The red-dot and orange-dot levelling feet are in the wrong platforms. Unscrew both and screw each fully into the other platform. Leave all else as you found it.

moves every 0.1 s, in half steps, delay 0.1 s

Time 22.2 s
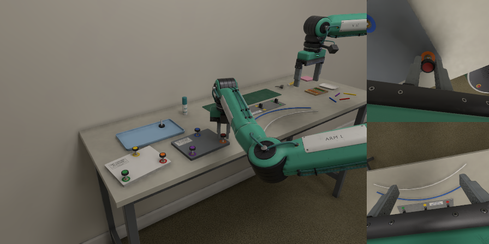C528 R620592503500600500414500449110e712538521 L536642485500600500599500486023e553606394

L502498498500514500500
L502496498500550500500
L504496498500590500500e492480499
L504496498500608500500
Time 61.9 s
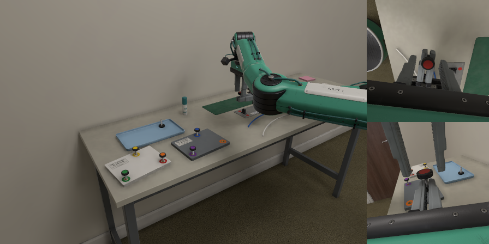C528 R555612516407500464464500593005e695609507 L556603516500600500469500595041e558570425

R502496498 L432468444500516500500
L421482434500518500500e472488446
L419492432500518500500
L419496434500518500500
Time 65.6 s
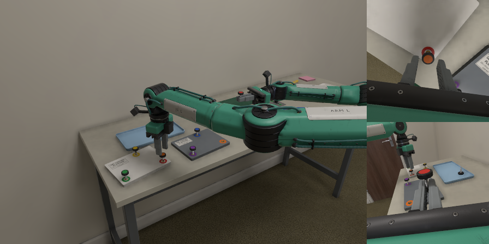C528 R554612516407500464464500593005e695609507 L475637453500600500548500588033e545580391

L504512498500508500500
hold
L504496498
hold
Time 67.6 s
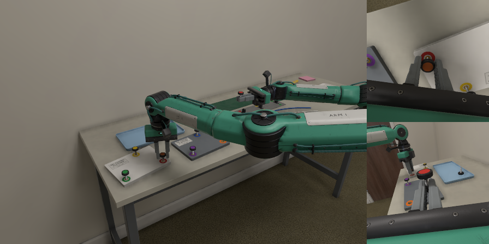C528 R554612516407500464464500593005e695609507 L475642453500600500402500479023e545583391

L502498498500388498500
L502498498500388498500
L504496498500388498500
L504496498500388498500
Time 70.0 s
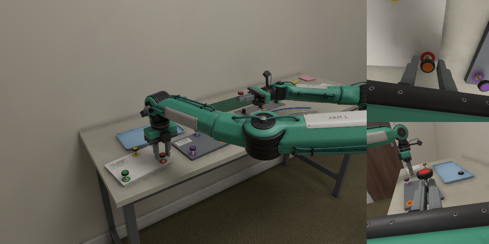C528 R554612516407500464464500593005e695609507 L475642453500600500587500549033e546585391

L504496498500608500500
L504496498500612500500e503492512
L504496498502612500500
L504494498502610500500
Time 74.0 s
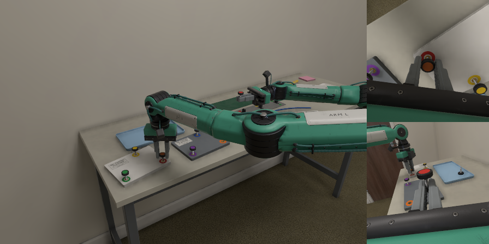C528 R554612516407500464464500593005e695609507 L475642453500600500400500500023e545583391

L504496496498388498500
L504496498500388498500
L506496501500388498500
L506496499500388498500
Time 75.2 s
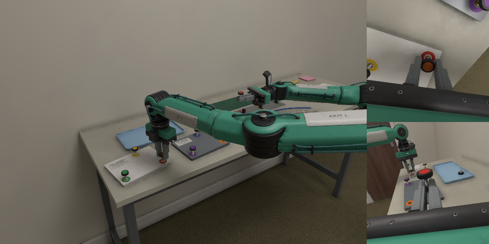C528 R554612516407500464464500593005e695609507 L475642453500600500587500450023e546584391

L504496498500390500500
L506496499500388498500e504498515
L506496499500388498500
L504496498500396500500
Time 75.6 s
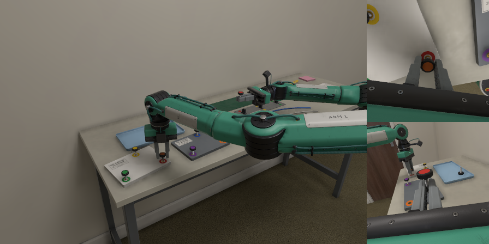C528 R554612516407500464464500593005e695609507 L475642453500600500595500531023e546584391

L504496498500436500500
L504496498500476500500
hold
hold
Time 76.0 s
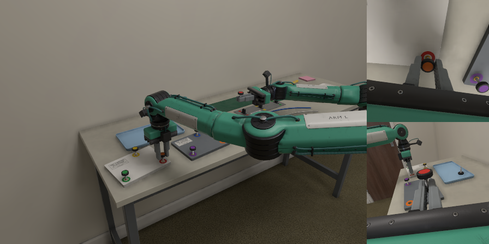C528 R554612516407500464464500593005e695609507 L475642453500600500582500557023e546585391

L504496498500504500510
L504496498500516500500
L504496498500552500500
L504496498500590500500
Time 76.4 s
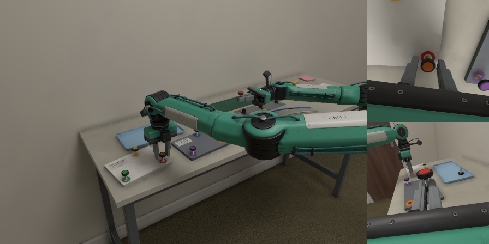C528 R554612516407500464464500593005e695609507 L475642453500600500588500548033e546585392

L504496498500608500500
L504498498502612500500e501492510
L506498499502612500500
L504494498500612502500
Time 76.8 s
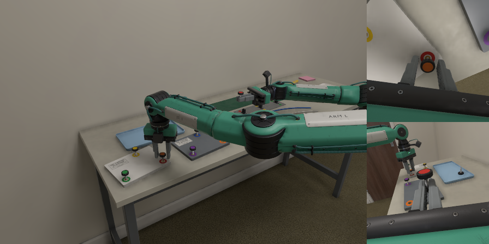C528 R554612516407500464464500593005e695609507 L475642453500600500596500471033e546584392

L504496498500610502500
L504498498500610500500
L504498496500612500500
L504496498500612500500e502492514
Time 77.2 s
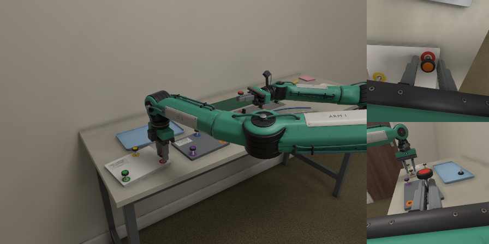C528 R554612516407500464464500593005e695609507 L475642453500600500543500410033e546584391

L504496498500610500500
L502496498502610500500
L504496498502612500500
L504496498500612502500
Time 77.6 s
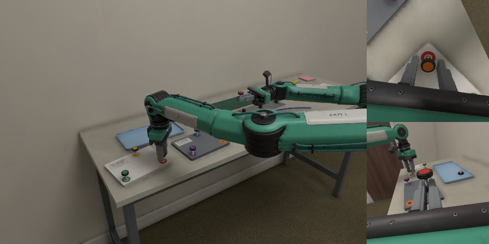C528 R554612516407500464464500593005e695609507 L475642453500600500462501407033e545583391

L504496498500612502500
L504498498500612500500
L504498498500612500500e502492516
L504496498500612502500
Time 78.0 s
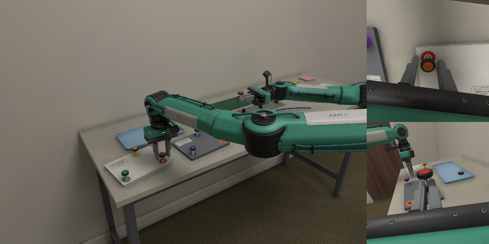C528 R554612516407500464464500593005e695609507 L475642453501600500403500476033e545582391

L502494498502612502500
L504496498500610500500
L504498498500610500500
L504496500502612500500
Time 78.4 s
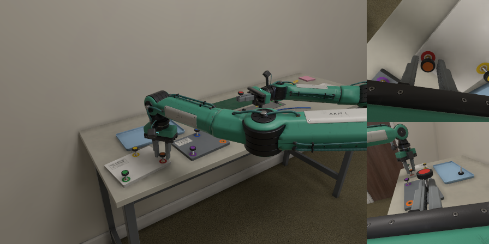C528 R554612516407500464464500593005e695609507 L475642453500600500412500547033e545582391

L504496498502612502500e499494508
L504496498500610502500
L504496496500612502500
L504498498500612500500
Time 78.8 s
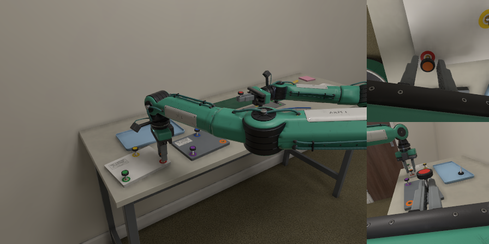C528 R554612516407500464464500593005e695609507 L475642453500600500486500599033e545581391

L502498498502612500500
L504496500502604500495
L504496498500562502500
L504496498500508500500
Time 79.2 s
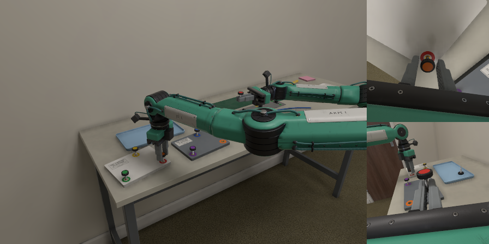C528 R554612516407500464464500593005e695609507 L475642453500600500550500587028e545582391

L504496498500452500495
L504496498500410500500e503496510
L504496498500392500495
L504496498500388500500
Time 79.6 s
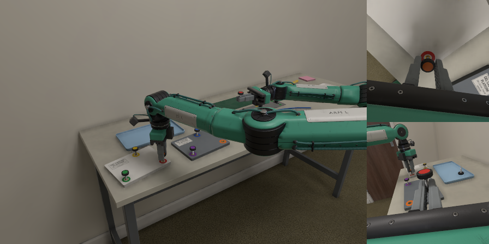C528 R554612516407500464464500593005e695609507 L475642453500600500509500600024e545581391

L504496498500388500495
L504496498500388500500
L504496498498388500500
L504496498500390498500e504498515
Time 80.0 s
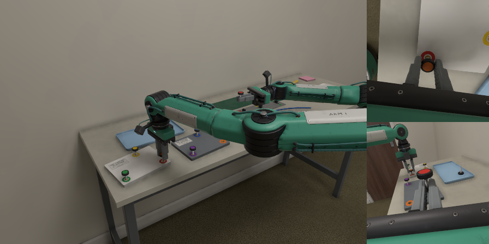C528 R554612516407500464464500593005e695609507 L475642453500600500432500574023e545582391

L504496498500388498500
L504496496498388498500
L506496499498388500500
L506496499500388500500
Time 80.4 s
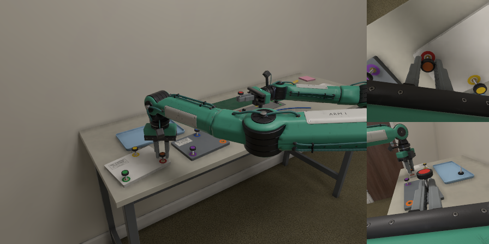C528 R554612516407500464464500593005e695609507 L475642453500600500400500499023e545582391

L504496498500388498500e504498517
L504496496500390498500
L504496498500388500500
L504496498500388500500
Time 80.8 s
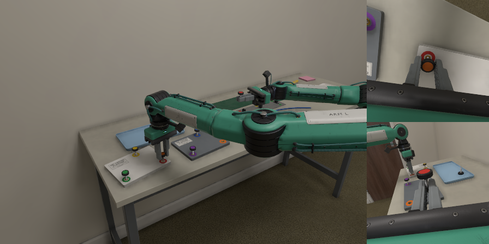C528 R554612516407500464464500593005e695609507 L475642453500600500442500419023e545583391

L504496498500390500500
L504496498500390500500e502498514
L504496498500388500500
L504496498500388498500
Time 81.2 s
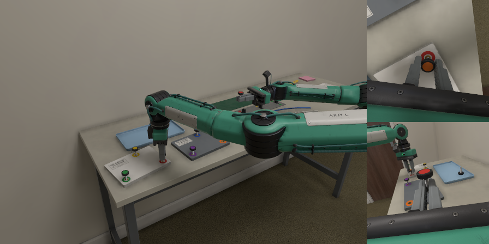C528 R554612516407500464464500593005e695609507 L475642453500600500510500401023e545583391

L504496498500388498500
L504496498500388500500
L504496498498388500500e504498515
L504496498498388500500
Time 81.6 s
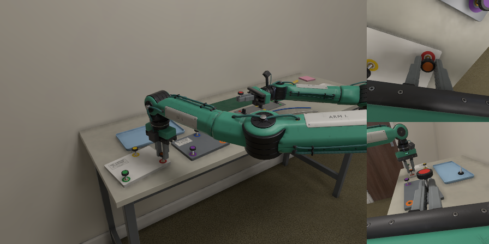C528 R554612516407500464464500593005e695609507 L475642453500600500586500450023e545584391

L504496498500388500500
L504496498500388500500
L504496496500388500500
L504496498500396500500
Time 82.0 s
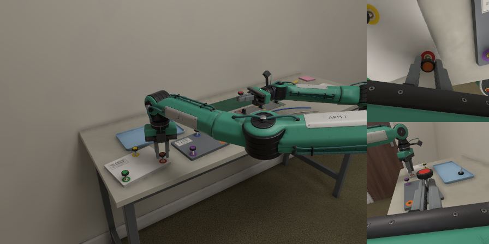C528 R554612516407500464464500593005e695609507 L475642453500600500598500520023e546584391

L504496498500434498500
Le504492515
L504496498500496500500
hold
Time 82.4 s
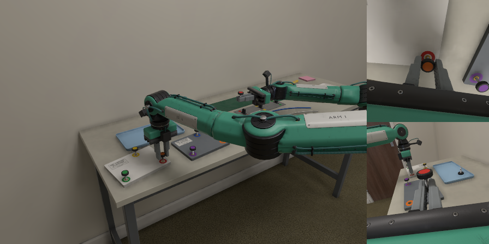C528 R554612516407500464464500593005e695609507 L475642453500600500582500557023e546584391

hold
L504496498500504500510
L504496498500516500500
L504496498500552500500
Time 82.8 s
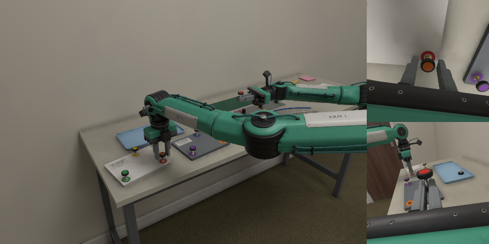C528 R554612516407500464464500593005e695609507 L475642453500600500585500553033e546584392

L504498498502590500500
L506498501502608500500
L504496498500612502500
L504496498500612502500
